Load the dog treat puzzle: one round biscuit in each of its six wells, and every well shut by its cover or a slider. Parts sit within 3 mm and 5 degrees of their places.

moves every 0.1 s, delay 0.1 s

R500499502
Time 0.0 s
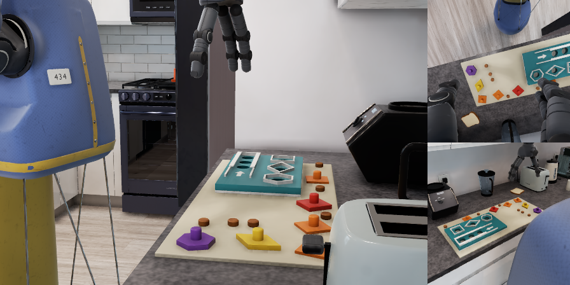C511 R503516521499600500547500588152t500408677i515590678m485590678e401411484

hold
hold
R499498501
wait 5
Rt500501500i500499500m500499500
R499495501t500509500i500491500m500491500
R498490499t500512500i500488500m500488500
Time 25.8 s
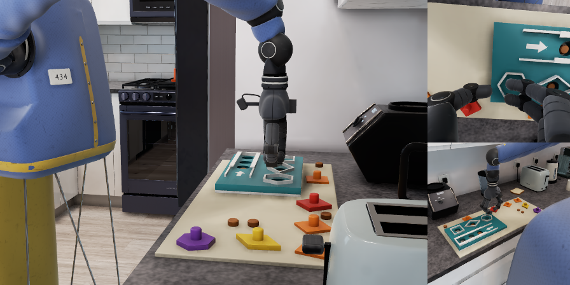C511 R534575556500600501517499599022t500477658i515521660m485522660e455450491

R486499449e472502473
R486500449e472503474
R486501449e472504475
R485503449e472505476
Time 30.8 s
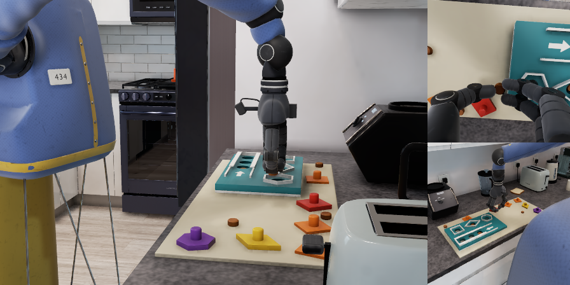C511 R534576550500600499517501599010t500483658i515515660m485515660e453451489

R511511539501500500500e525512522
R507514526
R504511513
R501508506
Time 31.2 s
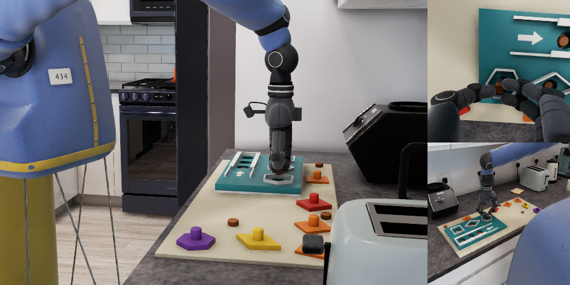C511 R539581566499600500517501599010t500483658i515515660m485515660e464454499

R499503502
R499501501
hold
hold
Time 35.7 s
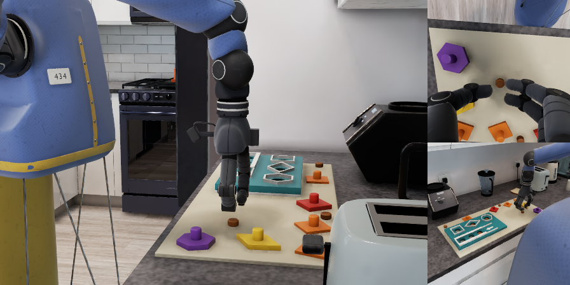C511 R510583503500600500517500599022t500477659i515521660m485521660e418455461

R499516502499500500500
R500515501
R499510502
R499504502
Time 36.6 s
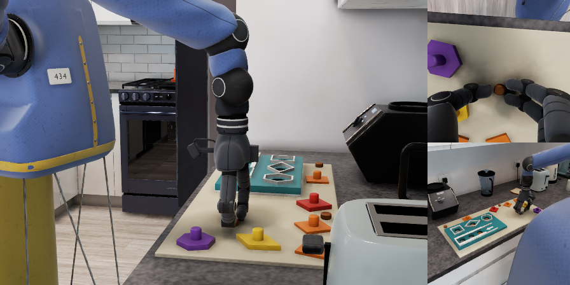C511 R510590504500600500517500599022t500477659i515521660m485521660e420460460

Ri500495500m500495500
Rt500503500i500495500m500495500
Rt500499499i500499499m500499499
R500499501t500501498i500499498m500498498
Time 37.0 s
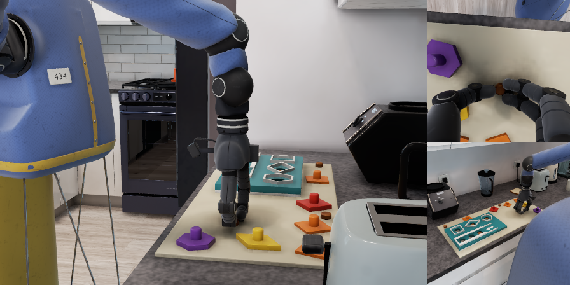C511 R510590504500600500517500599010t500483659i515515660m485517661e420460460

Rm500498498
Rt500500499i500501500m500500499
R499494503t500501500i500500501m500499500
R500487507i500499500e500493503
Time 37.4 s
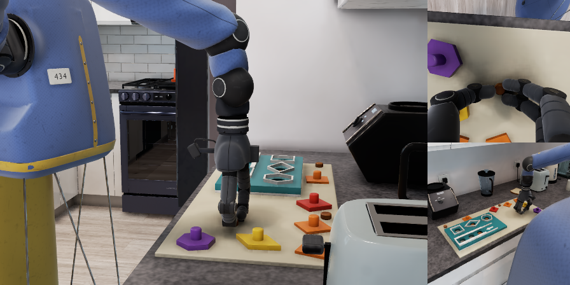C511 R510590504500600500517500599011t500483658i515516659m485516659e420460460

R502480519t500501500e504489507
R504477535m500498500e512488512
R505478548t500502499i500498499m500498499e519488516
R506481554e524489519
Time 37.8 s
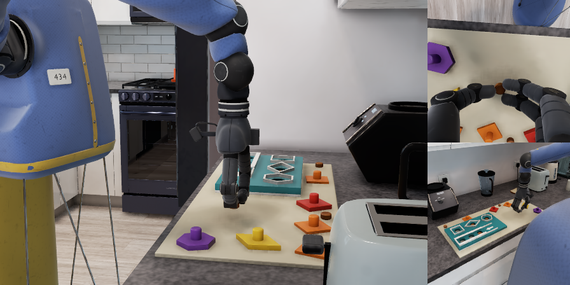C511 R511583514500600499517501599010t500483658i515516660m485516660e422455463

R506486556t500503499i500497499m500498499e527493520
R507490557e529495521
R506492558e530496523
R506493558501500500500i500498499e530497524
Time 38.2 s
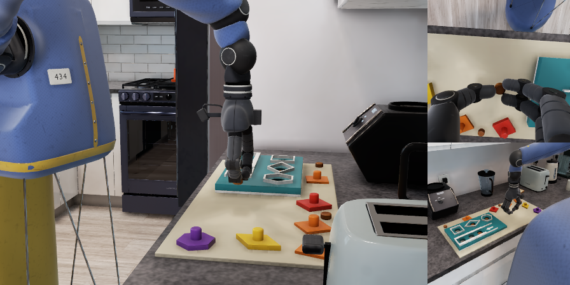C511 R514577537500600499517501599010t500483658i515516660m485516660e434451473

R506495558e530499525
R507496558e531500527
R507497558e531501529
R506497558e531501531
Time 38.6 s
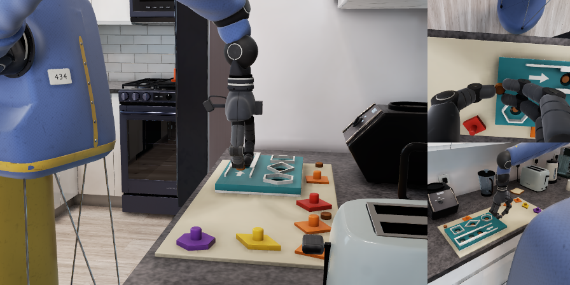C511 R517576564500600499517501599010t500483658i515516660m485516660e451448488

R506499557e531502532
R506500557e531504534
R506502557e530506535
R506503558501500500500e530507537
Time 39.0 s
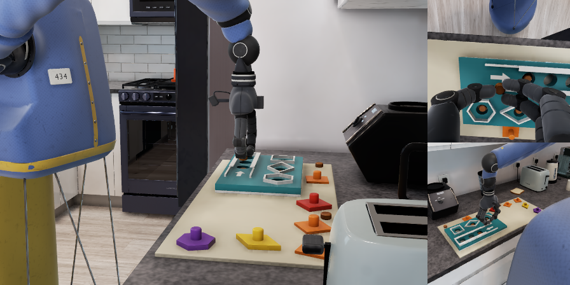C511 R519576585500600499517501599010t500483658i515516660m485516660e461448500

R506505556e529508538
R506507554e527509537
R504510545e523512532
R503512532e517512522
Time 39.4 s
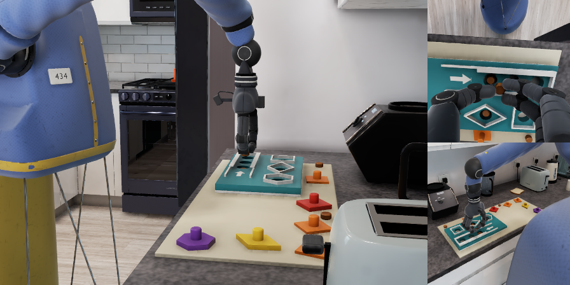C511 R521579608500600499517501599010t500483658i515516660m485516660e474451517

R501511518
R500507507
R500504502
hold
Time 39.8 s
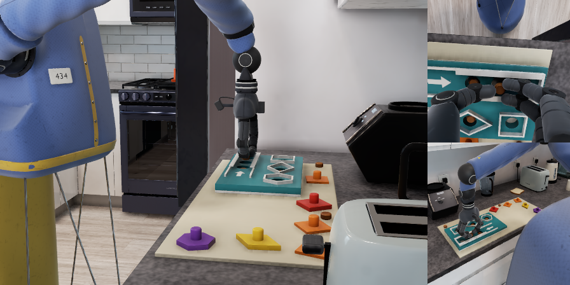C511 R522583614500600500517500599010t500483658i515516660m485516660e479454524

hold
R499499501
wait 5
R499500501
hold
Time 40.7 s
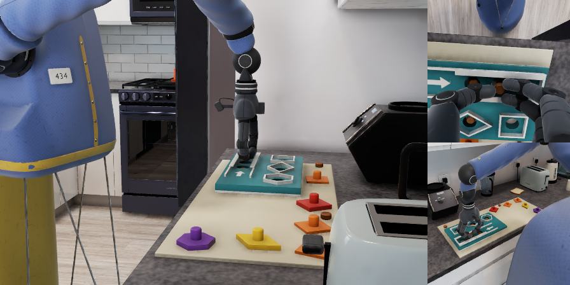C511 R522584614500600500517500599010t500483658i515516660m485516660e479455524

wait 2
R500498501
R500497500
R499497500
hold
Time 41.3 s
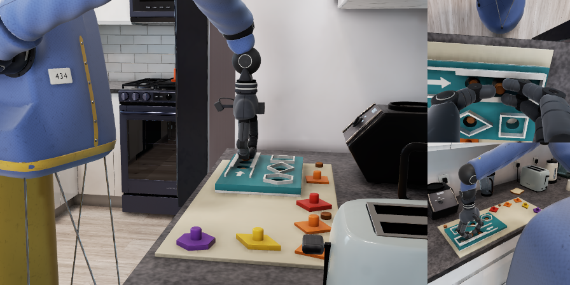C511 R522583614500600500517500599010t500483658i515516660m485516660e479454524

hold
hold
Rt500502499i500499500m500499500
Rt500499500i500499500m500499500
Rt500498500i500502500m500502500
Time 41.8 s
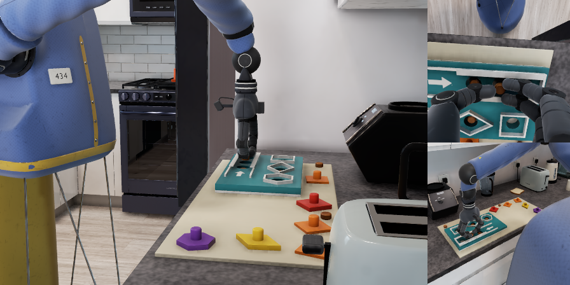C511 R522583614500600500517500599010t500483658i515516660m485516660e479454524

Rt500497500i500503500m500503500
Rt500495500i500506500m500506500
hold
Rt500497500
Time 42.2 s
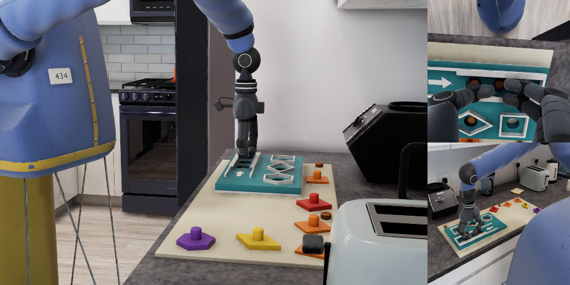C511 R522583614500600500517500599017t500479658i515519660m485519660e479454524

hold
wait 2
R503497502
R509492503
R522488506
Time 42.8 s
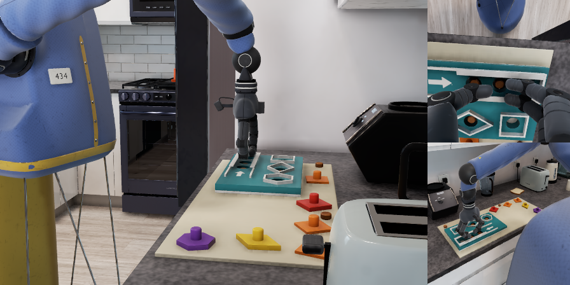C511 R522583614500600500517500599021t500478658i515521660m485522660e479454524

R538488509
R549491511e511501527
R553494511e513503532
R554496511e514506534
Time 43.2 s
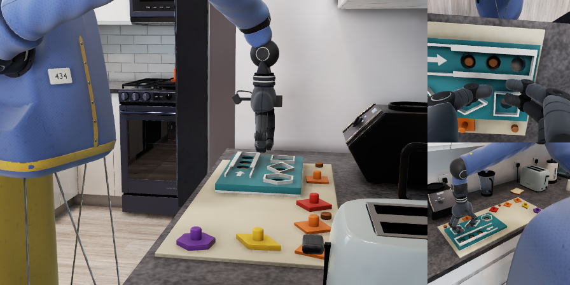C511 R537579617499600500517500599021t500478658i515521660m485522660e481453532

R555498512e515509536
R554501512e516512539
R551503511e515514539
R543505509
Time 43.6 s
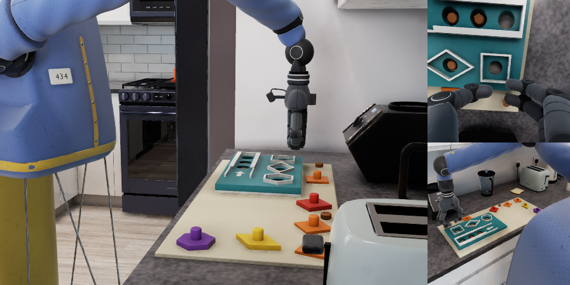C511 R560578621499600500517500599021t500478658i515521660m485522660e488456547

R532507507
R518507504
R507506502
R500503500
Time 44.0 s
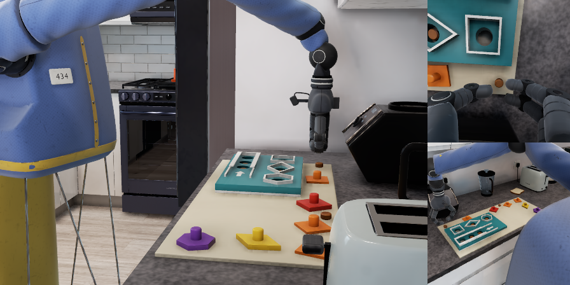C511 R575581624499600500517500599021t500478658i515521660m485522660e492462559

hold
hold
hold
hold
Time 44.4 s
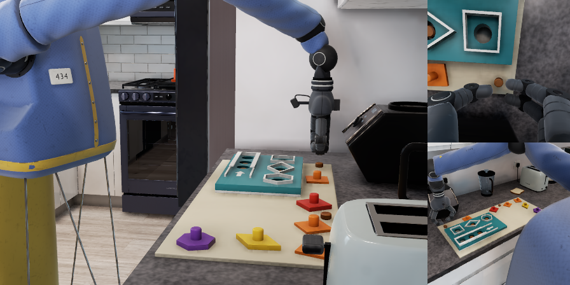C511 R575582624500600500517500599021t500478658i515521660m485522660e492462559

R499499500
hold
hold
R498499500
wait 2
R499505499
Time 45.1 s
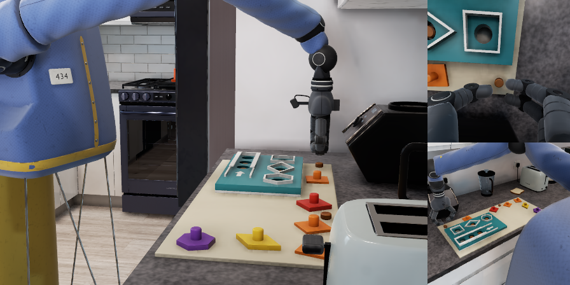C511 R575583624500600500517500599021t500478658i515521660m485522660e492462559

R499512499
R499517499
R499516500
R499510500
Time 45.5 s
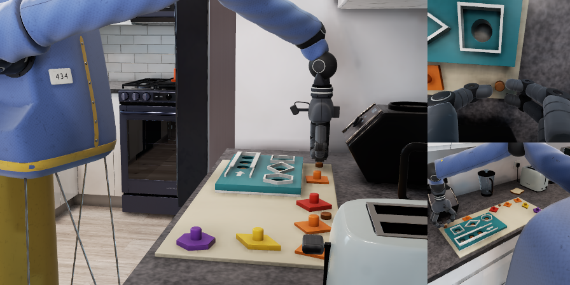C511 R575588624500600500517500599021t500478658i515521660m485522660e493466558

R499504500
hold
hold
hold
Rt500506500i500495500m500495500
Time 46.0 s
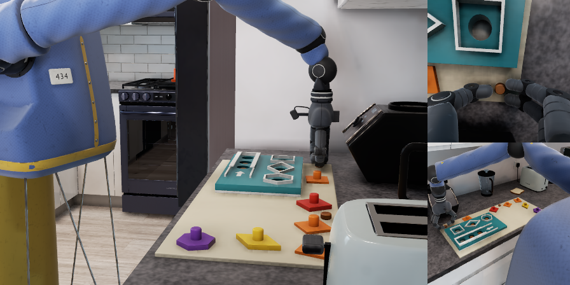C511 R575590624500600500517500599021t500478658i515521660m485522660e494468558

hold
Ri500495500m500495500
Rt500503500i500495500m500495500
Rt500498500i500499500m500499500
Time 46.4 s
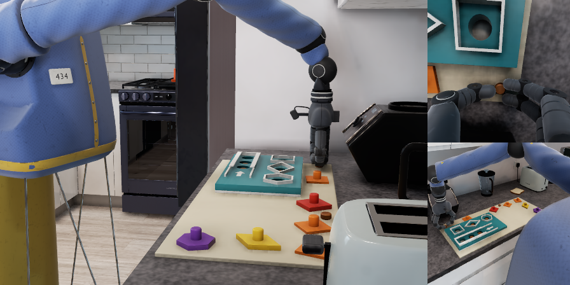C511 R575590623500600500517500599011t500483658i515517660m485517660e494468558

Rt500500499i500499499m500499499
Rt500502497i500498498m500498498
Rt500505498i500496498m500496498
hold
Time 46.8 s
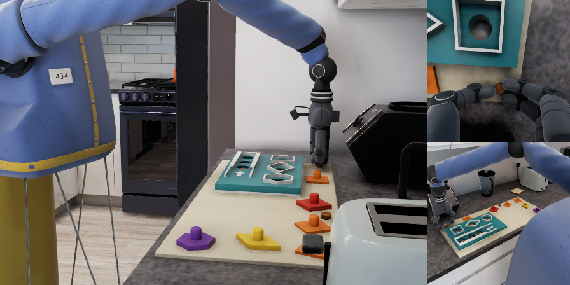C511 R575590623500600500517500599010t500483658i515515659m485515660e494468558

hold
R498495501
R497489501
R492479499
